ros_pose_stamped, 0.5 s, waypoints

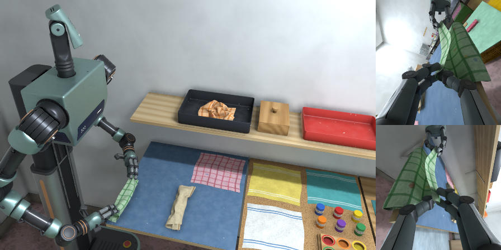R 233 -117 832, 45 86 -21, 43 0 91, 0, tips 0 -7 146, 12 4 148, -12 2 147. L 232 103 831, 46 -86 -21, -42 0 -91, 0, tips 0 5 146, 12 -4 147, -12 -2 148. Base. Camera 754 -1015 1975, -18 80 -56, 97 23 2
right_pose: {position: {x: 0.2328, y: -0.1166, z: 0.8323}, orientation: {x: 0.328, y: 0.706, z: 0.627, w: 0.031}}
right_gripper: {position: 0.0000}
right_thumb: {thumb_x: 0.0000, thumb_y: -0.0073, thumb_z: 0.1461}
right_index: {index_x: 0.0115, index_y: 0.0042, index_z: 0.1476}
right_middle: {middle_x: -0.0115, middle_y: 0.0017, middle_z: 0.1465}
left_pose: {position: {x: 0.2319, y: 0.1032, z: 0.8308}, orientation: {x: -0.329, y: 0.707, z: -0.626, w: 0.032}}
left_gripper: {position: 0.0000}
left_thumb: {thumb_x: 0.0000, thumb_y: 0.0054, thumb_z: 0.1459}
left_index: {index_x: 0.0115, index_y: -0.0039, index_z: 0.1469}
left_middle: {middle_x: -0.0115, middle_y: -0.0021, middle_z: 0.1475}
base: {forward: 0.0000, left: 0.0000, turn_left: 0.000}

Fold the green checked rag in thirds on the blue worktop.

right_pose: {position: {x: 0.2119, y: -0.1165, z: 0.8177}, orientation: {x: 0.283, y: 0.702, z: 0.649, w: 0.081}}
right_thumb: {thumb_x: 0.0000, thumb_y: 0.0104, thumb_z: 0.1361}
right_index: {index_x: 0.0115, index_y: -0.0110, index_z: 0.1401}
right_middle: {middle_x: -0.0115, middle_y: -0.0104, middle_z: 0.1397}
left_pose: {position: {x: 0.2110, y: 0.1025, z: 0.8171}, orientation: {x: -0.282, y: 0.703, z: -0.649, w: 0.079}}
left_thumb: {thumb_x: 0.0000, thumb_y: -0.0122, thumb_z: 0.1365}
left_index: {index_x: 0.0115, index_y: 0.0094, index_z: 0.1404}
left_middle: {middle_x: -0.0115, middle_y: 0.0128, middle_z: 0.1400}
